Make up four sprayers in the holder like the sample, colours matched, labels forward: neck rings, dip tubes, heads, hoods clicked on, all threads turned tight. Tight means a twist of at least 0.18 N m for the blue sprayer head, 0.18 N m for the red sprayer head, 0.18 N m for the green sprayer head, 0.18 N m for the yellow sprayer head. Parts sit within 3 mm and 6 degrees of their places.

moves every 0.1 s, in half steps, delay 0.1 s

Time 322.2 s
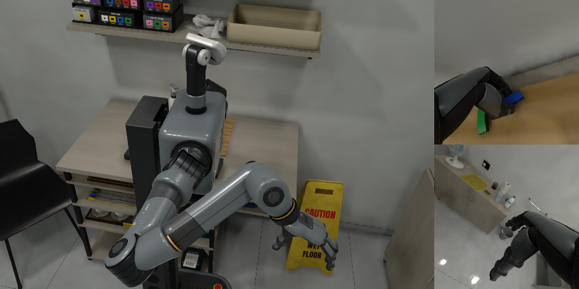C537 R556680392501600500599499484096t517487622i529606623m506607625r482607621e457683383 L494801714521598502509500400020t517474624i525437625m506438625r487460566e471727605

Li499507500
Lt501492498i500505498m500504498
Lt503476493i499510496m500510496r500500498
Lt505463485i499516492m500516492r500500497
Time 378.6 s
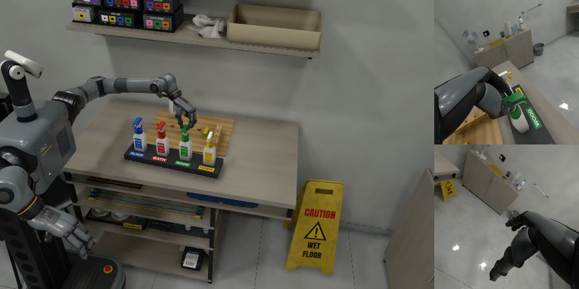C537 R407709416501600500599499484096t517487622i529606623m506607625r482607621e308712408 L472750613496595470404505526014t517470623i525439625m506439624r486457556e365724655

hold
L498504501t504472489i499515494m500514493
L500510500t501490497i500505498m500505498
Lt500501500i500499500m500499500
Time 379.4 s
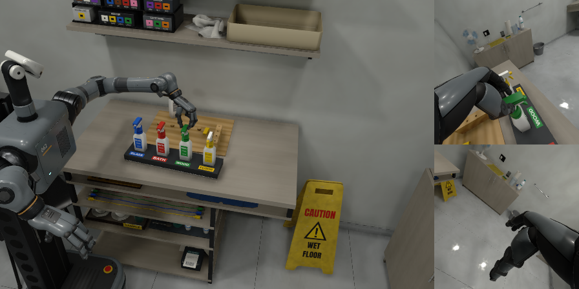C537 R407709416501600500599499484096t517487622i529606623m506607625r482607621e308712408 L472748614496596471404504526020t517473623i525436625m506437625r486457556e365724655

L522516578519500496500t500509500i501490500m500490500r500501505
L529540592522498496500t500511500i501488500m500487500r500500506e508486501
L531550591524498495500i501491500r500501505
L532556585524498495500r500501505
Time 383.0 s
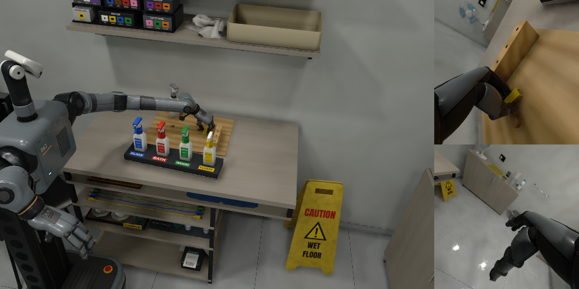C537 R407710416501600500599499484096t517487622i529606623m506607625r482607621e308712408 L495802680507596528403500526014t517472623i525440625m506441624r487459564e389737643

hold
Li498521491m500519490r500500497
hold
L500496500
L500474497t505464484r500499497
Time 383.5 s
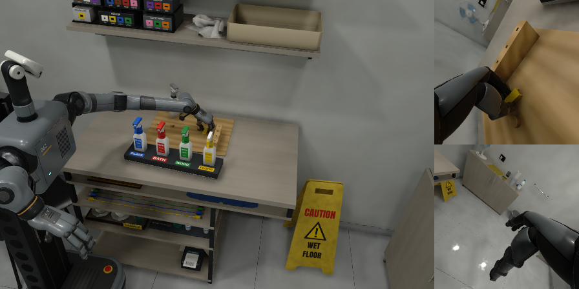C537 R407710416501600500599499484096t517487622i529606623m506607625r482607621e308712408 L496802680507596528403500526014t517471623i525440625m506441625r487459560e389737643

L502450489
L505432467501500502500
L509424444501500504500
L511424430500500507500r500499499
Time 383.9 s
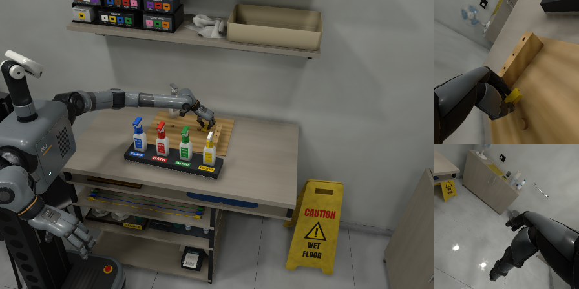C537 R407710417501600500599499484096t517487622i529606623m506607625r482607621e308712408 L496793677507596529403499526014t517471623i525440625m506441625r487458557e386734646

L515428425501500509500e503470508
L514430423501500509500
L512426425500500507500
L511426426500500507500
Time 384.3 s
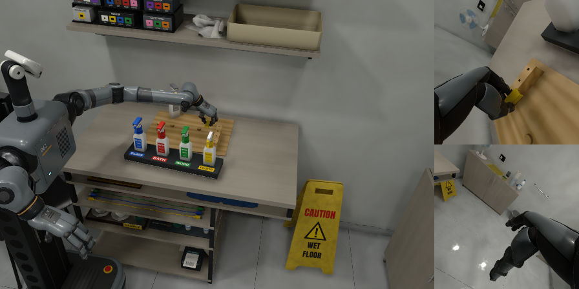C537 R407710416501600500599499484096t517487622i529606623m506607625r482607621e308712408 L499777662502595530404494526014t517471623i525440625m506441625r486457556e386728648

L511426426500500507500
L511428423500500507500
L508430423501500509500
L508434418500500510500
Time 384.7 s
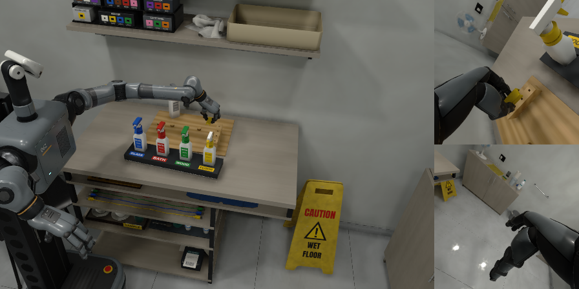C537 R407710416501600500599499484096t517487622i529606623m506607625r482607621e308712408 L501761646497595531404489525014t517471623i525440625m506441625r486457556e391724646

L508440415500500510500
L508450408501500509500
L506462405501500509500
L505478400501500509500
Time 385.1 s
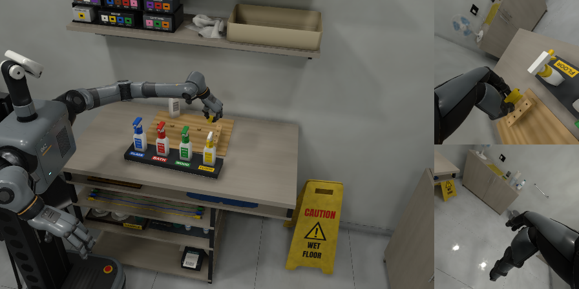C537 R407710416501600500599499484096t517487622i529606623m506607625r482607621e308712408 L502748628490594531405482525014t517471623i525440625m506441625r486457556e401721641

L504492403501502509500
L502508424500502507500
L502518452501500504500
L501516477
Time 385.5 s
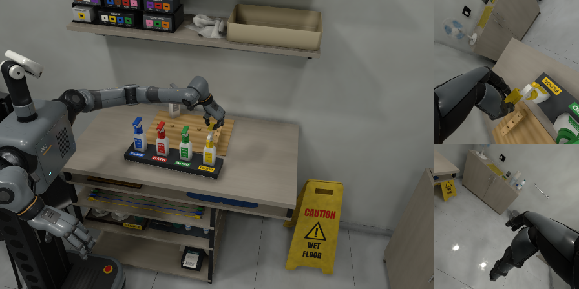C537 R407710416501600500599499484096t517487622i529606623m506607625r482607621e308712408 L503746607485593533406476526014t517471623i525440625m506441625r486457556e410722632

hold
hold
hold
hold
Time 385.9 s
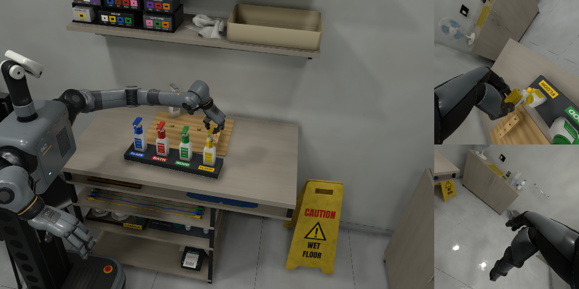C537 R407710417501600500599499484096t517487622i529606623m506607625r482607621e308712408 L503748605484593533406475525014t517471623i525440625m506441625r486457556e410722632

L500504497
L500508497
L502510496498502501500
L502510496497502500500
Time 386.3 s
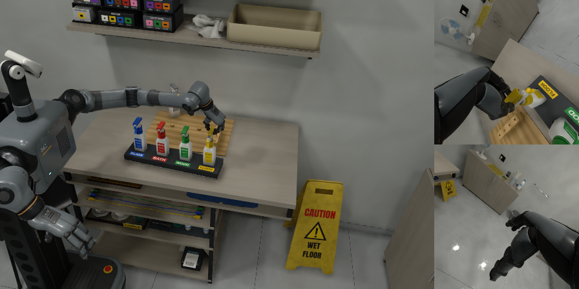C537 R407710416501600500599499484096t517487622i529606623m506607625r482607621e308712408 L503749605484593533407475526014t517471623i525440625m506441625r486457556e410723631

L499508498
L496504501
L494502502500500497500
L491502501500500493500
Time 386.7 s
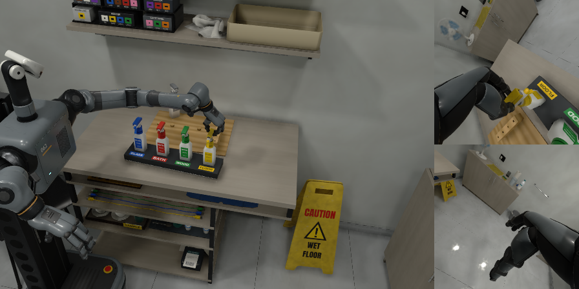C537 R407710416501600500599499484096t517487622i529606623m506607625r482607621e308712408 L503750604485594532407476526014t517471623i525440625m506441625r486457556e410724632

L488502501496500481500
L488502501492500471500e453508541
L490502500493500470500e451512538
L493502497493500473500
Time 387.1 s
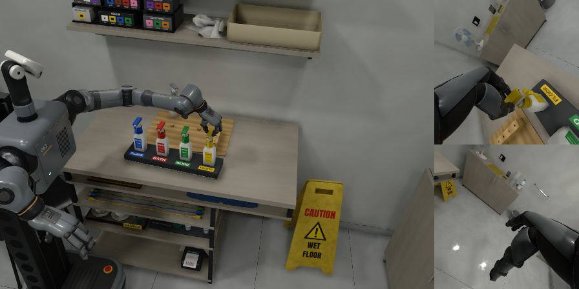C537 R407710416501600500599499484096t517487622i529606623m506607625r482607621e308712408 L501751604502596528404494527014t517471623i525440625m506441625r486457556e401726639

L498506497496500484500
L500510497
hold
hold
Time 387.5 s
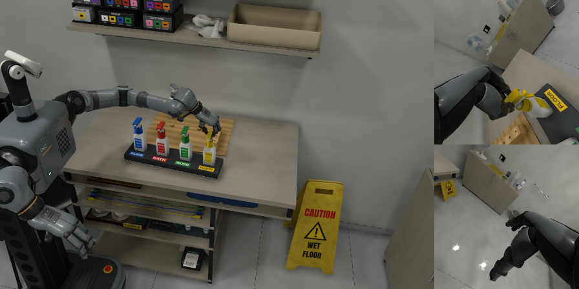C537 R407710416501600500599499484096t517487622i529606623m506607625r482607621e308712408 L501752604509596526404502527014t516471623i525440625m506441625r486457556e397728641

hold
L500504500
L500508500
L500512500
L500516500
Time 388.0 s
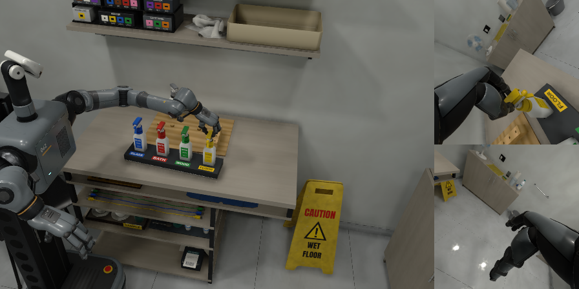C537 R406710416501600500599499484096t517487622i529606623m506607625r482607621e308712408 L501752603510596526404502527014t516471623i525440625m506441625r486457556e397728641

L500520500
L501524502
L501528502
hold
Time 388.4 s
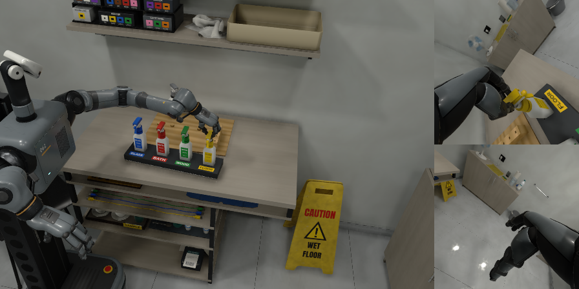C537 R406709416501600500599499484096t517487622i529606623m506607625r482607621e308712408 L501752603511596527404503527014t515471623i525441625m506441625r486457556e397729641

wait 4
L502528503
L502532503
L502534503
L502538503
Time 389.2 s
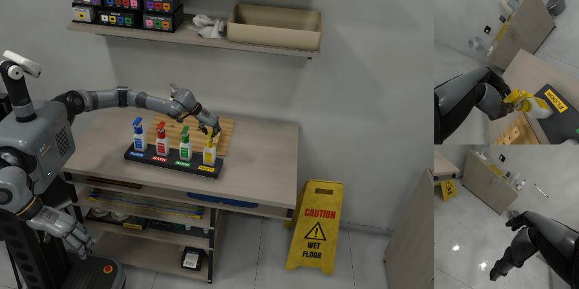C537 R406710416501600500599499484096t517487622i529606623m506607625r482607621e308712408 L501752603511596527404503527014t515472623i525441625m506441624r486457556e397729641

hold
hold
L502536503
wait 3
L501516504
L501500504
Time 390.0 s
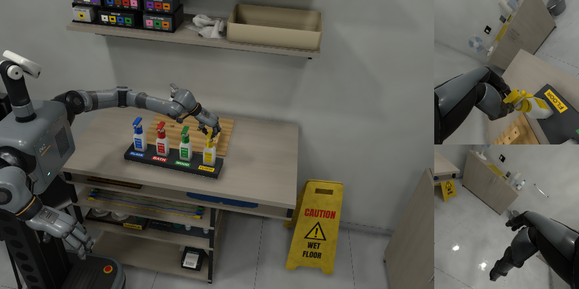C537 R406709416501600500599499484096t517487622i529606623m506607625r482607621e308712408 L501753603511596527404504527014t515472623i525441625m506441624r486457556e397729641

L504494505500504503500
L501490504500506500500
L497486502500504500500
L497488500
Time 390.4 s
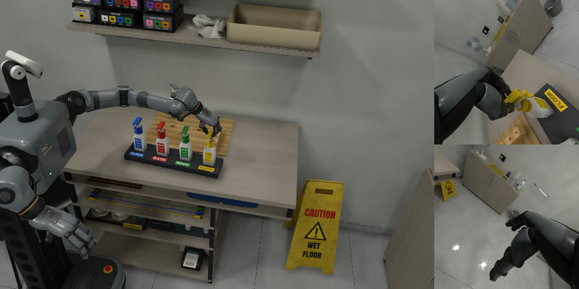C537 R407710417501600500599499484096t517487622i529606623m506607625r482607621e308712408 L501751604510596526404502530015t516472623i525441625m506441625r486457556e397728641

hold
hold
hold
hold
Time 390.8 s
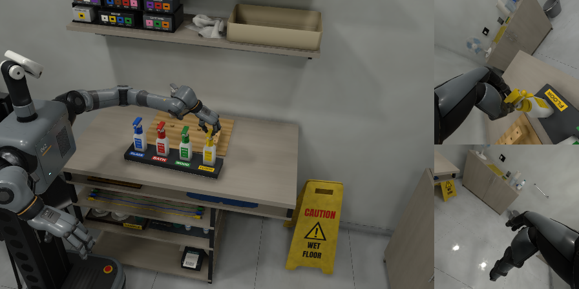C537 R407709416501600500599499484096t517487622i529606623m506607625r482607621e308712408 L501750604510596526405502530015t516472623i525441625m506441625r486457556e397727641

hold
L499502498t503471489i499515494m500514493
L500508500t501490497i500505498m500505498
L500508500t500501500i500499500m500499500
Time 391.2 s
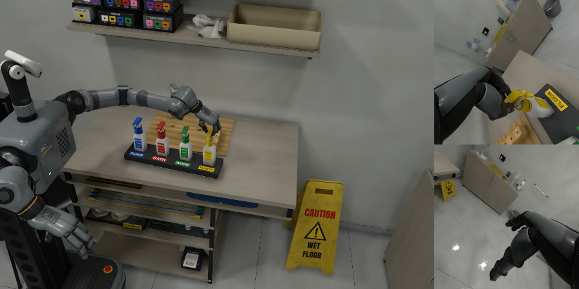C537 R407709416501600500599499484096t517487622i529606623m506607625r482607621e308712408 L501750604510596526405502530015t516472623i525441625m506441625r486457556e397728641

L500500500t500501500i500499500m500499500
L496476498t500501500i500498500m500498500
L490456490496502501500t500501500i500498500m500498500
L473452465486502505500t500504500i501493500m500493500r500501502
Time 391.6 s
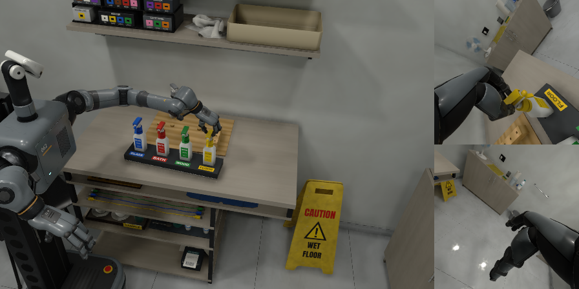C537 R407710417501600500599499484096t517487622i529606623m506607625r482607621e308712408 L501750604510596526404502530020t516475623i525439625m506439625r486457556e397727641

L454462442477500509500t501509500i501488500m500488500r500501505
L445466431473500510500t501512500i501484500m500484500r500501505
L447468432474500511500t501515500i502483500m500483500r500501505
L459474446478500511500t500516500i502483500m500483500r500501505
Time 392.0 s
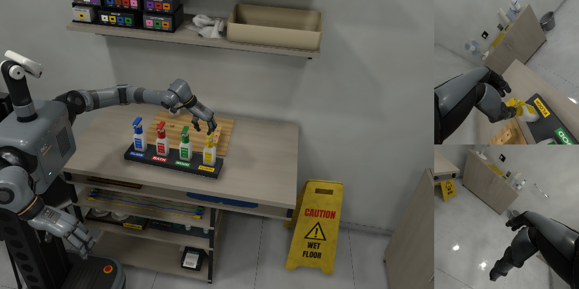C537 R407710416501600500599499484096t517487622i529606623m506607625r482607621e308712408 L491740591504599510405501530043t517484623i526425625m506425625r487459561e397727642

L470482462485500506500t500517500i502483500m500483500r500501505
L483492480491500504500t500518500i502482500m500482500
L495496494t500516498i501487499m500482499
Li501490498
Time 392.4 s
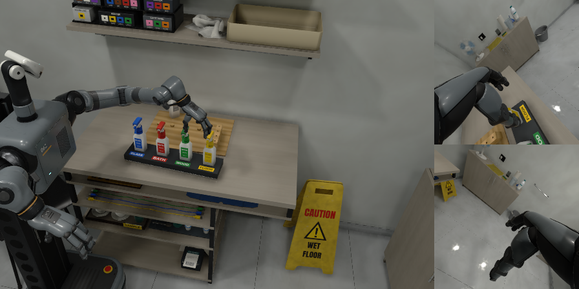C537 R407710416501600500599499484096t517487622i529606623m506607625r482607621e308712408 L485737584500600500405500530082t516503624i528405625m506406625r487460566e397728641

Li501494498
L500502500
hold
hold
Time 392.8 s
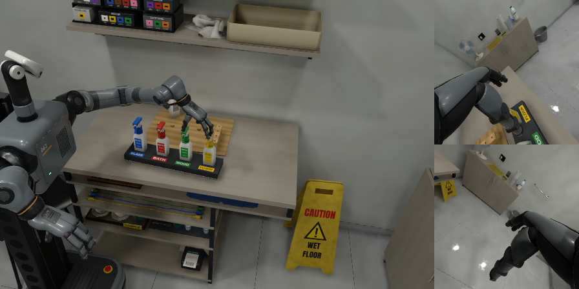C537 R407710416501600500599499484096t517487622i529606623m506607625r482607621e308712408 L485737584500600500405500530096t516513622i529394623m506393624r487460567e398728641

hold
hold
hold
hold
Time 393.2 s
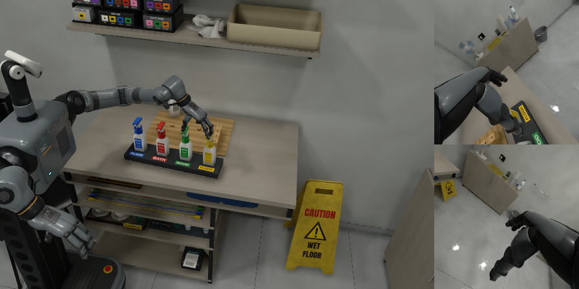C537 R407710416501600500599499484096t517487622i529606623m506607625r482607621e308712408 L485737584500600500405500530096t516513622i529394623m506393624r487460567e398728641

hold
hold
hold
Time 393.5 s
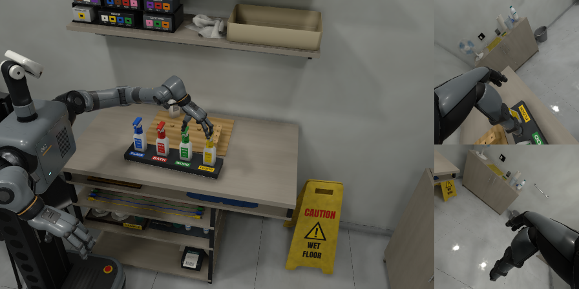C537 R407710416501600500599499484096t517487622i529606623m506607625r482607621e308712408 L485737584500600500405500530096t516513622i529394623m506393624r487460567e398728641

hold
hold
hold
hold
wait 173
done
